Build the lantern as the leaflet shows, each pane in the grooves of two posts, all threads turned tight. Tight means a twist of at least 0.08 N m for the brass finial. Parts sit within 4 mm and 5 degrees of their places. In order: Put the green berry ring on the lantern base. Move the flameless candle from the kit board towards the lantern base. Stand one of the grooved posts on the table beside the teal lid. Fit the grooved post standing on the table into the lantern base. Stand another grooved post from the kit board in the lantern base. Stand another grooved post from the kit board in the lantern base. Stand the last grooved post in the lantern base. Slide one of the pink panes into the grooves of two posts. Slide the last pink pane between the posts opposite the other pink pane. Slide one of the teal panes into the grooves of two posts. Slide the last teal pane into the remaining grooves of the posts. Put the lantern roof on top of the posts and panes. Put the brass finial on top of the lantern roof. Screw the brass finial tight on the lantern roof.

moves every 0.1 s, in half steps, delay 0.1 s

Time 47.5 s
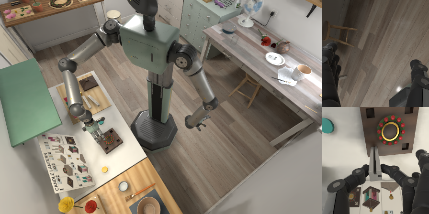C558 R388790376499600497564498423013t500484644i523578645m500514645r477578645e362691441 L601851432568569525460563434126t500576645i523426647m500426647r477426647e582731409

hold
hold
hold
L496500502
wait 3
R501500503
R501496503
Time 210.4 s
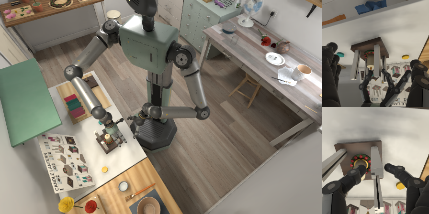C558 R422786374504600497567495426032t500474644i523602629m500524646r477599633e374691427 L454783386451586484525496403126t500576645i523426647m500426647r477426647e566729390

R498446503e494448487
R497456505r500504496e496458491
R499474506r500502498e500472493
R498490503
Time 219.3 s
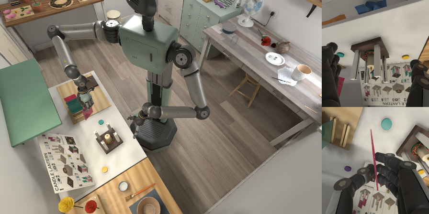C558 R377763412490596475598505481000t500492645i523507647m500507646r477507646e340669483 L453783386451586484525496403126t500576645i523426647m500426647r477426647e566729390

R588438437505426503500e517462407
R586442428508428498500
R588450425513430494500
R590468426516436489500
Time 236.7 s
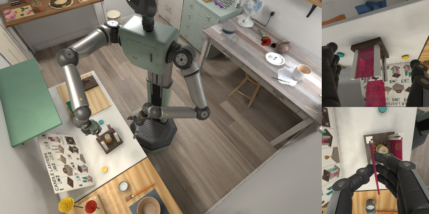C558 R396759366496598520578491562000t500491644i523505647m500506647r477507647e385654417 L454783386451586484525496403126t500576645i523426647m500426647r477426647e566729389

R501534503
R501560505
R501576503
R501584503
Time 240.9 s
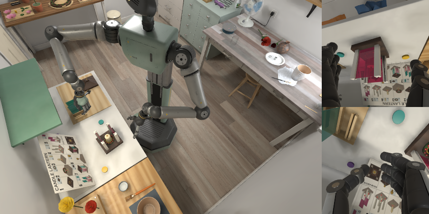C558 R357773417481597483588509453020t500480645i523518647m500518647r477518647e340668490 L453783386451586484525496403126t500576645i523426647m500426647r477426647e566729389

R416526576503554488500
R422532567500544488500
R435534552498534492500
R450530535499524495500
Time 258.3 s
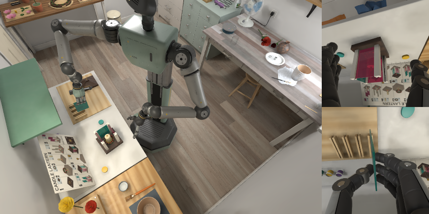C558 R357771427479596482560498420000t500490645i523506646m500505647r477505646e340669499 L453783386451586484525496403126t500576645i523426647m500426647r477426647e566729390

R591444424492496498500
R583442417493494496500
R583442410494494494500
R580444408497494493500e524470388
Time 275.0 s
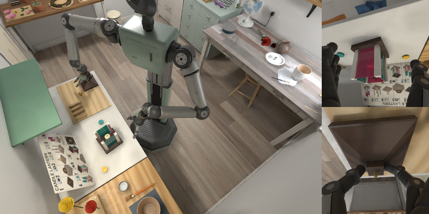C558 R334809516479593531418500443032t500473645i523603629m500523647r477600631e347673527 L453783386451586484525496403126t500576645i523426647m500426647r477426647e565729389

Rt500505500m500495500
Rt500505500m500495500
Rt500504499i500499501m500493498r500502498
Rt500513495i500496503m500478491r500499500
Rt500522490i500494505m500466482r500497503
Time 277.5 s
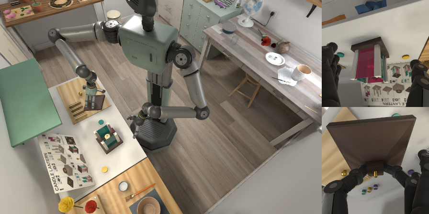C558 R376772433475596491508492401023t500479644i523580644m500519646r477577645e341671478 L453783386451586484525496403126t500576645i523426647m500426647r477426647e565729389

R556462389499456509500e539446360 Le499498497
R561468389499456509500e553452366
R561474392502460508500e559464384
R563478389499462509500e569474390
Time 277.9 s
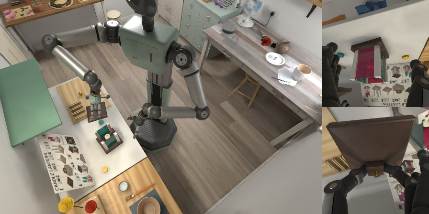C558 R388765407473595483540495409023t500479644i523580645m500519646r477577645e352660448 L453783386451586484525496403126t500576645i523426647m500426647r477426647e566728389

R565490394501466510500e576474399
R565498397502470508500e584480404
R562506406500474507500e578494421
R550516425500480504500e559510445
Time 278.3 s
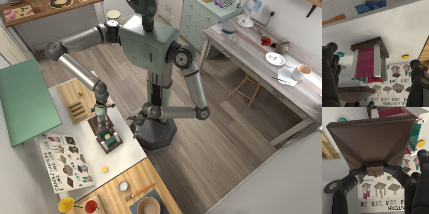C558 R401764384471593478560500420023t500479644i523580645m500520646r477577645e369656428 L454783386451586484525496403126t500576645i523426647m500426647r477426647e566729389

R535518446498486503500
R520516468499492502500
R508510486
R502504497498498499500
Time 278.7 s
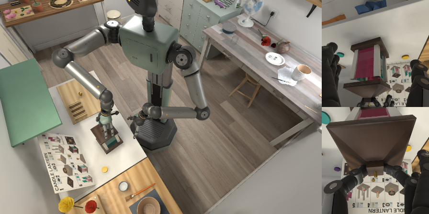C558 R406768375471593476566501425023t500479644i523580645m500519646r477577645e376659422 L454783386451586484525496403126t500576645i523426647m500426647r477426647e566729389

hold
hold
hold
hold
hold
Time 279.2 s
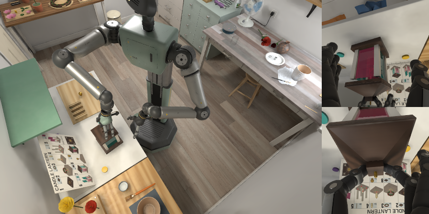C558 R406768375471593475566500425023t500479644i523580645m500519646r477577645e375659422 L454783386451586484525496403126t500576645i523426647m500426647r477426647e566729389

R498498503
hold
R498498503
hold
hold
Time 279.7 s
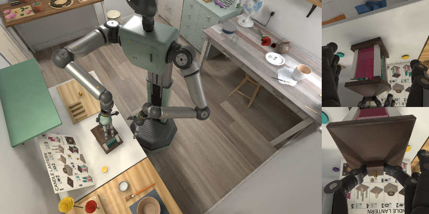C558 R406768375471593475566500425023t500479644i523580645m500519646r477577645e375659422 L454783386451586484525496403126t500576645i523426647m500426647r477426647e566729389

hold
R500498504
R501502505
R501508505
R502512504
R501516503
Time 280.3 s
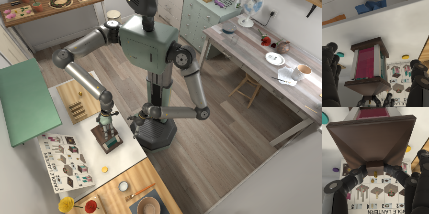C558 R406770375471593475566500425023t500479644i523580645m500519646r477577645e375661422 L454783386451586484525496403126t500576645i523426647m500426647r477426647e566729389

R501516503
R501514503
R501510503
hold
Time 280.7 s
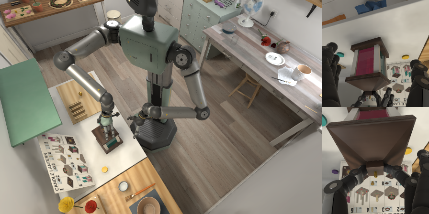C558 R406773375471593475566500425024t500478644i523580645m500520646r477577645e375663422 L454783386451586484525496403126t500576645i523426647m500426647r477426647e566729389

R500502504502500501500
hold
hold
R498504503t500513496m500479492
Rt500501500m500499500
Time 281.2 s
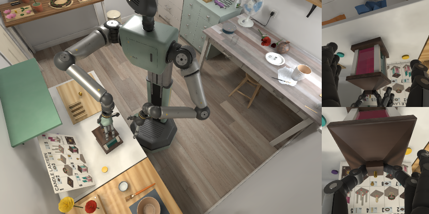C558 R406773375472592475566500425024t500478644i523580645m500519646r477577645e375663422 L454783386451586484525496403126t500576645i523426647m500426647r477426647e566729389

Rt500499500m500501500
hold
Rt500499500m500501500
hold
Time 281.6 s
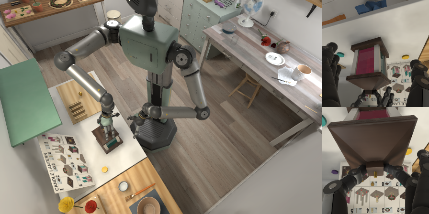C558 R406774375471593475566501425028t500476645i523580645m500521646r477577645e375663422 L454783386451586484525496403126t500576645i523426647m500426647r477426647e566729389

Rt500496499i500501499m500505500r500502499
Rt500492500i500512493m500508501r500512493
Rt500492500i500514492m500509500r500514492
Rt500496500i500514492m500505500r500518489
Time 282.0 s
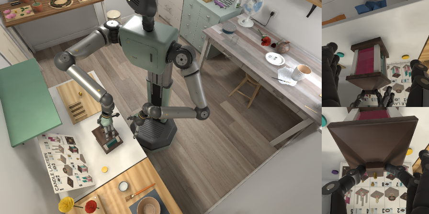C558 R406774375471593476566501425040t500470644i523589640m500528647r477586641e376664422 L454783386451586484525496403126t500576645i523426647m500426647r477426647e566729389

Ri500511492m500501500r500515490
Rr500511492
R502492504
R503484507i500504497r500504497
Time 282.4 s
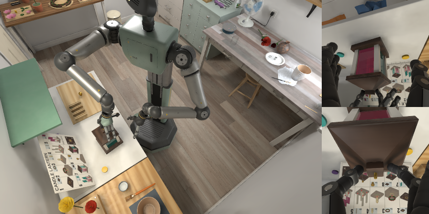C558 R406774376471593476566501425043t500469644i523597634m500529646r477600631e376663421 L454783386451586484525496403126t500576645i523426647m500426647r477426647e566729389

R502472515t500500501i500504497
R498460527500498500500i500504496
R481458547500496496500i500503497e464466532
R457464570501492494500i500504497
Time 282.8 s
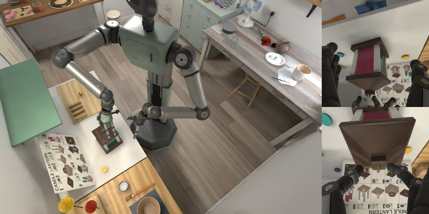C558 R405766381472593475567500426043t500469645i523599633m500529647r477603629e371658425 L454783386451586484525496403126t500576645i523426647m500426647r477426647e566729389

R433476590502488492500i500503498
R420490601501484491500i500504496
R416502608502482492500i500501499
R418512604501482498500i500502498e415532659
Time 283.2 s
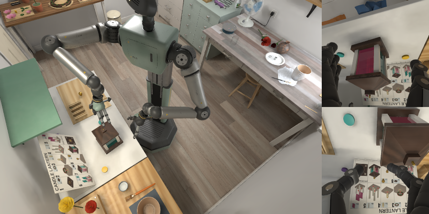C558 R389764402481595474575497434043t500469645i523601631m500529647r477603629e350656452 L453783386451586484525496403126t500576645i523426647m500426647r477426647e566729389

R419522603502482504500e431554667
R418530604506482509500e451564672
R417534602511482513500e476556654
R419538598513482517500e493540631
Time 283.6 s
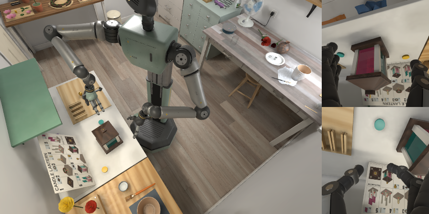C558 R372770424479595476583504445043t500469645i523601631m500529647r477603629e340668488 L453783386451586484525496403126t500576645i523426647m500426647r477426647e566729389

R420544596514480516500e505524622
R420548596516480512500e516514613
R424548594517482506500e519510603
R424548594519482500500e527506589
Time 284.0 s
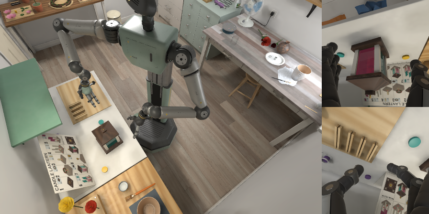C558 R352782448475596485590518460043t500469645i523601631m500529647r477603629e342671514 L453783386451586484525496403126t500576645i523426647m500426647r477426647e566729389

R421550595520480494500
R421552595518480485500
R422552593515482479500
R428550587513484475500
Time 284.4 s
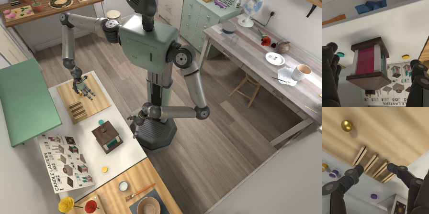C558 R337793467486599494596512473043t500469645i523601631m500529647r477603629e347671527 L453783386451586484525496403126t500576645i523426647m500426647r477426647e565729389

R435550580512488477500
R448546566508490484500
R466536545504492490500
R482522526
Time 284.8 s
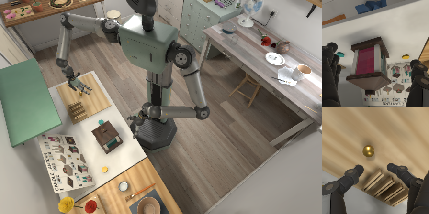C558 R325803481500600500598500482043t500469645i523601631m500529647r477603629e346672525 L453783386451586484525496403126t500576645i523426647m500426647r477426647e566729389

R495512511
R501504505
hold
R502496501500500500500
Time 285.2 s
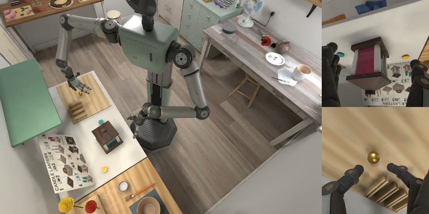C558 R324805483500600500598500482043t500469645i523601631m500529647r477603629e346673524 L453783386451586484525496403126t500576645i523426647m500426647r477426647e566729389

hold
R502498501
R502506501
R502518501
R501532503
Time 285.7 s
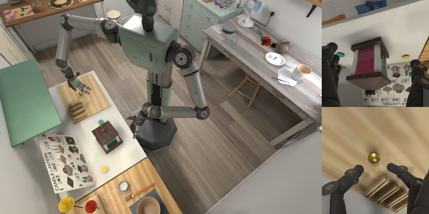C558 R324806483500600500598500482043t500469645i523601631m500529647r477603629e345674522 L453783386451586484525496403126t500576645i523426647m500426647r477426647e566729389

R498544503
R498542503
R501530503
R503514502
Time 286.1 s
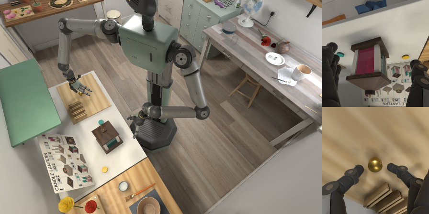C558 R323815483500600500598500482043t500469645i523601631m500529647r477603629e344677516 L453783386451586484525496403126t500576645i523426647m500426647r477426647e566729389

R504504500500500500500
R503498502
hold
hold
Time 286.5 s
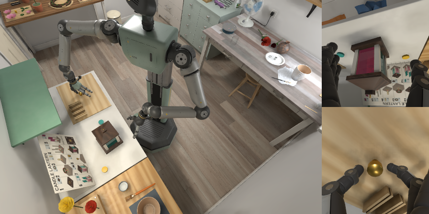C558 R323816483500600500598500482043t500469645i523601631m500529647r477603629e343678515 L453783386451586484525496403126t500576645i523426647m500426647r477426647e566729389

hold
hold
R504498498
hold
R504496500
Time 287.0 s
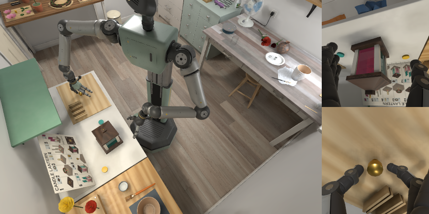C558 R323816483500600500598500482043t500469645i523601631m500529647r477603629e343678515 L453783386451586484525496403126t500576645i523426647m500426647r477426647e566729389

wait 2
Rt500502500i500502498m500498500
Rt500506500m500495500
hold
Rt500506500i500502498m500495500
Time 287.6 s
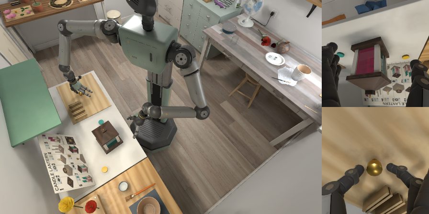C558 R324816483500600500598500482037t500472645i523601631m500526647r477603629e343678515 L453783386451586484525496403126t500576645i523426647m500426647r477426647e566729389

Rt500506500m500495500
Rt500506500m500495500
Rt500506500m500495500
Rt500501500m500499500
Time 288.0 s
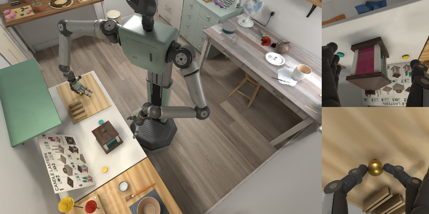C558 R323816483500600500598500482026t500478645i523600632m500522647r477603629e343678515 L453783386451586484525496403126t500576645i523426647m500426647r477426647e566729389

Rt500506498i500501499m500491497r500499501
Rt500512495i500498501m500481493r500496504
Rt500517493i500495504m500475489r500492506
R502490501i500494505m500477490r500492506
R503478499500498500500i500495503m500476490r500494505
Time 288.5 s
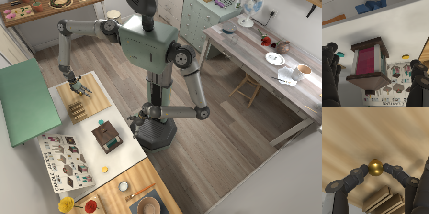C558 R323815483500600500598500482023t500480645i523593637m500520646r477596635e344677516 L453783386451586484525496403126t500576645i523426647m500426647r477426647e566729389

R507462493500492500500i500497502r500493505
R513446482499486502500i500497502
R525432466500472504500i500494503r500493504
R540424450500458507500i500495503r500494504
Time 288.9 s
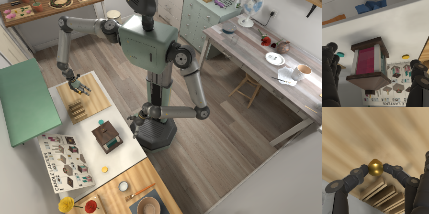C558 R326805479499600500600501494023t500480645i523589640m500520646r477589640e345673522 L453783386451586484525496403126t500576645i523426647m500426647r477426647e566729389

R553420436501444510500i500496502r500493504
R562420430500434512500i500495502r500494503
R563428428500430512500r500497501
R562434433503428511500i500495502r500497501
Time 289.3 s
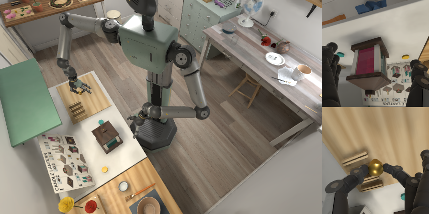C558 R338788464491600498591509540023t500480645i523582643m500520646r477582643e346671525 L453783386451586484525496403126t500576645i523426647m500426647r477426647e566729389

R561442434503428511500i500496502r500496501
R561446434502426508500
R559450438503426507500
R562452437503424507500
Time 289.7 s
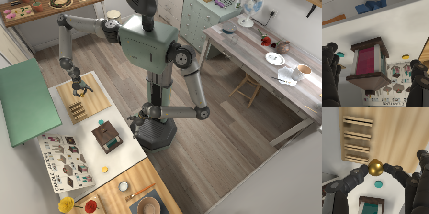C558 R351776449487599494555513582023t500480645i523578645m500520646r477578645e343671517 L453783386451586484525496403126t500576645i523426647m500426647r477426647e565729389

R561458439504426505500
R559462438503426502500
R559464433503426502500
R559466433505426503500
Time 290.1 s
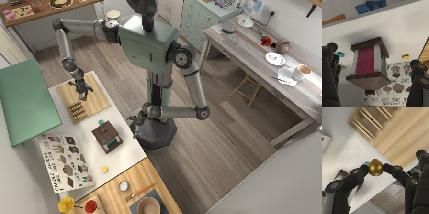C558 R363768435488599489503511599023t500480645i523578645m500520646r477578645e340671503 L453783386451586484525496403126t500576645i523426647m500426647r477426647e565729389

R561468432504424505500e495492408
R561470432504426505500e498486407
R560472429505428503500e503480403
R562476425506426501500e513470393
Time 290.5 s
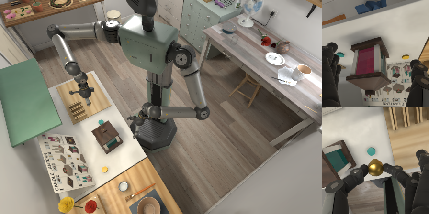C558 R376762419492599488448506585023t500480645i523578645m500520646r477578645e340669483 L453783386451586484525496403126t500576645i523426647m500426647r477426647e565729389

R561480423507426500500e524458388
R563480419510426499500e533460384
R565482413512428500500e545474380
R568488408510430499500e557484380
